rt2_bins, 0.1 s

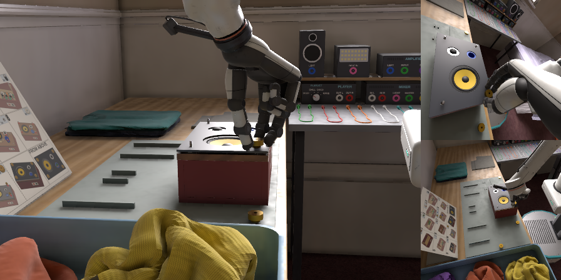R 450 96 136, -1 1 -100, -49 -87 -1, 24, tips 21 44 176, 34 90 177, 9 90 177, -14 60 80, -31 59 73. Base. Camera 257 999 347, 29 -93 -23, -96 -29 -2

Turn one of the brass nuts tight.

0 128 128 128 129 127 173 207 128 128 128 128 128 128 128 128 128 128 128 131 129 127 132 128 128 128
